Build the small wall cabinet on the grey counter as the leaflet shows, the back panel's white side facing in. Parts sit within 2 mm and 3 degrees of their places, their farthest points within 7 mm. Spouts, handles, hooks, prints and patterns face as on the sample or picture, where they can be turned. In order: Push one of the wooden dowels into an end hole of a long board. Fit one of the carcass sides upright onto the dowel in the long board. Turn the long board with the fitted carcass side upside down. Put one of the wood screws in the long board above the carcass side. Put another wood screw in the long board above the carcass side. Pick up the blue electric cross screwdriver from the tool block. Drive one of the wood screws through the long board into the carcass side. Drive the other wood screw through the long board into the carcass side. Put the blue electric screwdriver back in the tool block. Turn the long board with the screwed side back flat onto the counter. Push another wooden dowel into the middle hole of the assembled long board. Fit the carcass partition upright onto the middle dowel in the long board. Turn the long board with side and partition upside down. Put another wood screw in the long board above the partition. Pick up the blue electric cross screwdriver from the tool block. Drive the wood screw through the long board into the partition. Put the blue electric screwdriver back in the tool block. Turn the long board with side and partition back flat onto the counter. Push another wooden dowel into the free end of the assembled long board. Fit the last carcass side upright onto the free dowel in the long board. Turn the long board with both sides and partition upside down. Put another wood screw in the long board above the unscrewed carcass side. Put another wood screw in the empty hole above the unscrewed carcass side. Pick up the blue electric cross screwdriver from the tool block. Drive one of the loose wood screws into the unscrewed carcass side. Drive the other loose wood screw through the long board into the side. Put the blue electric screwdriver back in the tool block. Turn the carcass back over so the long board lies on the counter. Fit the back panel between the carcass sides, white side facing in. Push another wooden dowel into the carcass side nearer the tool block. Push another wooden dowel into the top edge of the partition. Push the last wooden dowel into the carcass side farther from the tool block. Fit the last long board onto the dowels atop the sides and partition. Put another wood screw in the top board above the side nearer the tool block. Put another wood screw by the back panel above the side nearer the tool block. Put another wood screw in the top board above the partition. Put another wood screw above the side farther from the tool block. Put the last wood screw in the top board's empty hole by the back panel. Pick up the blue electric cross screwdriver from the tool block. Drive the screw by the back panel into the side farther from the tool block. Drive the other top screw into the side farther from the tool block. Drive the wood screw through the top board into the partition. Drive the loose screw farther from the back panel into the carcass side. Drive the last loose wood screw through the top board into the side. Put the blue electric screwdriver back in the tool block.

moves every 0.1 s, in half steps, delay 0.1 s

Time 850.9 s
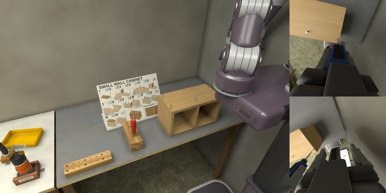C535 R657621509500600500599500517080e661508469 L615624483500600497592501538046e599512444

hold
hold
L501526498
L501526498
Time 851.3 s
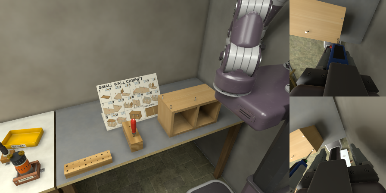C535 R657621509500600500599500517080e661508469 L615624483500600497592501538046e599513444

L501526496
L501526496
hold
L501526498
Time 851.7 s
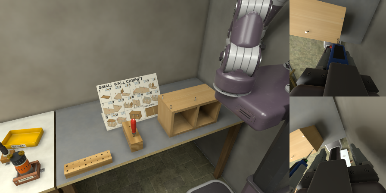C535 R657621509500600500599500517080e661508469 L615625483500600497592501538046e599513445

L501526498
L501526496
L501526496
L501526496
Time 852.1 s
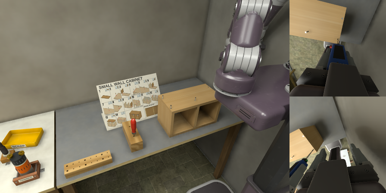C535 R657621509500600500599500517080e661508469 L615625483500600497592501538046e599513445

hold
L501526498
L501526498
L501526496
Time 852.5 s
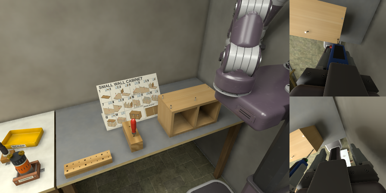C535 R657621509500600500599500517080e661508469 L615625483500600497592501539046e599513445

L501526496
L501526496
hold
L501526496
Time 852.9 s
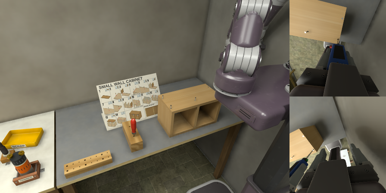C535 R657621509500600500599500517080e661508469 L615626483500600497592501539046e599514445

L501526496
L501526496
hold
hold
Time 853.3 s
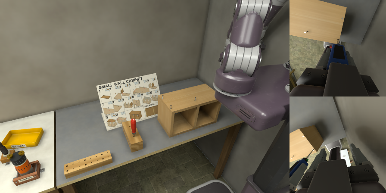C535 R657621509500600500599500517080e661508469 L615626483500600497592501539046e599514445

hold
hold
hold
L501526496
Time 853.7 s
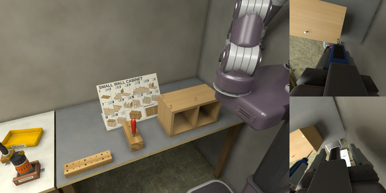C535 R657621509500600500599500517080e661508469 L615626483500600497592501539046e599514445

L501526496
L501528496
hold
hold
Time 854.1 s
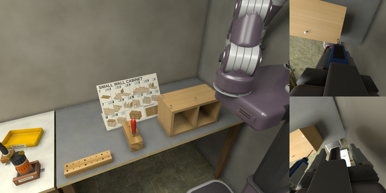C535 R657621509500600500599500517080e661508469 L615627483500600497592501539046e599514446

hold
hold
L501526496
L501526496
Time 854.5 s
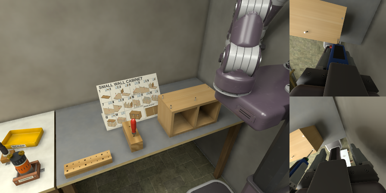C535 R657621509500600500599500517080e661508469 L615627483500600497592501539046e599514446

L501526496
hold
L501526496
hold
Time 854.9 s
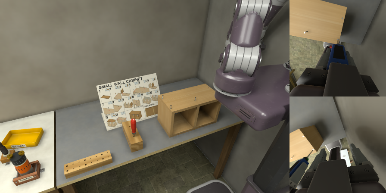C535 R657621509500600500599500517080e661508469 L615627483500600497592501539046e599515446

L501526496
hold
L501526496
hold
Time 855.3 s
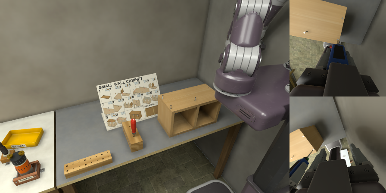C535 R657621509500600500599500517080e661508469 L615628483500600497592501539046e599515446

hold
L501526496
hold
L501526496
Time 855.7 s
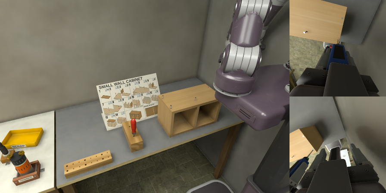C535 R657621509500600500599500517080e661508469 L615628483500600497592501539046e599515446

hold
hold
L501526496
hold
L501528496
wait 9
L501528496
L501530496
hold
hold
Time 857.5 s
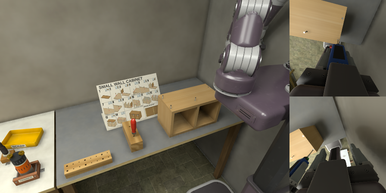C535 R657621509500600500599500517080e661508469 L615628483500600497592501539046e599515446

L501522496
L501512496
L501496496
L499476496
L490454492
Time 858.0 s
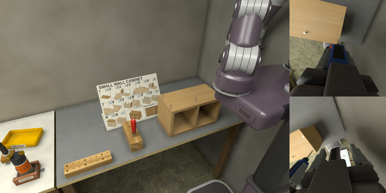C535 R657621510500600500599500517080e661508469 L615627483501600497593500537046e599514445

L476440485
L455440476
L435448473
L420460471
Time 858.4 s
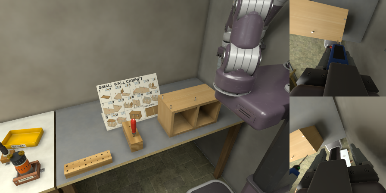C535 R657621509500600500599500517080e661508469 L608615480503600498593498537046e594506439

L412472469
L407484466
L406494464
L413498464
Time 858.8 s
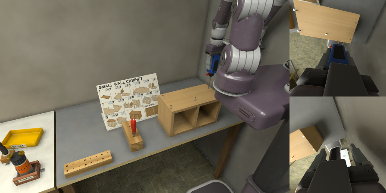C535 R656621510500600500599500517080e661508469 L589611475503600498593498537046e584499432

L424498470
L445498479
L466498486
L485498491
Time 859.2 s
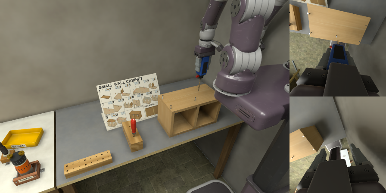C535 R656621509500600500599500517080e661508469 L575611470503600498593498537046e576498429

hold
hold
L500498498
hold
hold
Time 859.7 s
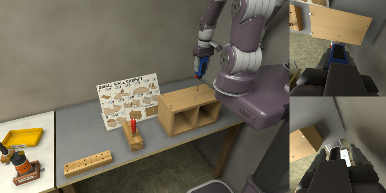C535 R657621509500600500599500517080e661508469 L574611469502600497593499537046e576498429

hold
L500506498
L500516498
L500522500
L500526500
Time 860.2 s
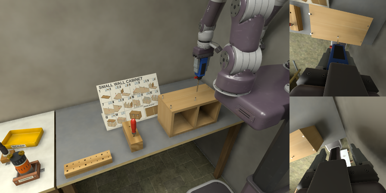C535 R656621509500600500599500517080e661508469 L574613470502600497593499537046e575499430

L500528500
L500526500
L500522500
L500520498
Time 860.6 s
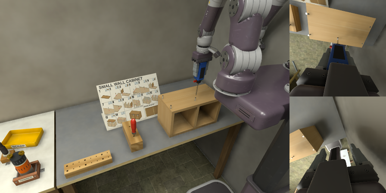C535 R656621510500600500599500517080e661508469 L574619470502600497593499537046e575502435

L501516498
L501512498
L501516496
L499520494
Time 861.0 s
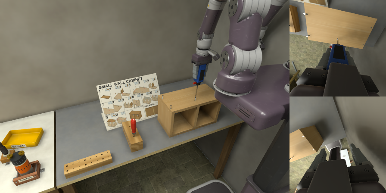C535 R657621509500600500599500517080e661508469 L574622471502600498593499537046e575504437

L497522495
hold
L497524495
L497524495
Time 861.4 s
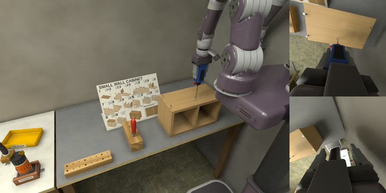C535 R657621509500600500599500517080e661508470 L574622471502600498593499537046e575504437

L497526495
hold
hold
L493528496
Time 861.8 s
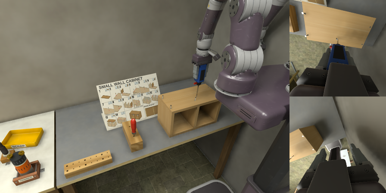C535 R657621509500600500599500517080e661508470 L575622471503600498593498537046e575505437

L493528496
hold
hold
hold
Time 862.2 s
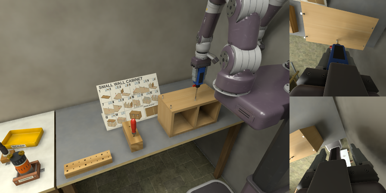C535 R656621510500600500599500517080e661508469 L574626471503600498593499537046e575507439

hold
hold
L501484496
L499466494
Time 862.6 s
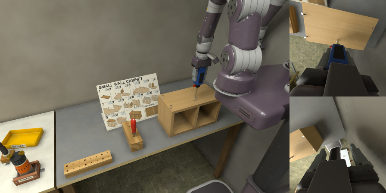C535 R657621509500600500599500517080e661508469 L574626471502600499593499537046e575507439

L499454494
L500452494
L501458496
L500468498
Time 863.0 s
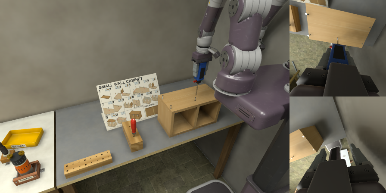C535 R656621509500600500599500517080e661508469 L574618470502600497593499537046e575501433

L498482500
hold
hold
hold
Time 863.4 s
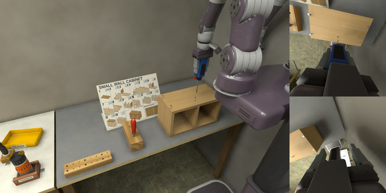C535 R656621510500600500599500517080e661508469 L574613470502600497593499537046e575499431

hold
hold
hold
L501498498
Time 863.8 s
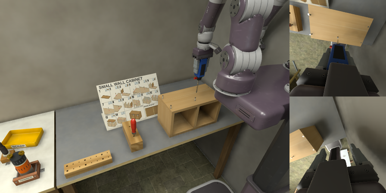C535 R657621509500600500599500517080e661508469 L574613470502600497593499537046e575499431

L502498500
hold
hold
hold
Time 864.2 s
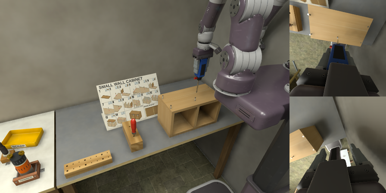C535 R656621510500600500599500517080e661508469 L574614471502600497593499537046e575499431

L499508496
L500516498
L500522498
L500524498
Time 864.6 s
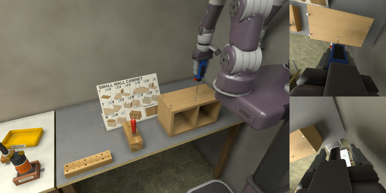C535 R657621509500600500599500517080e661508469 L574616471502600497593499537046e575501433

L500524498
L501520498
L501516498
L500512498
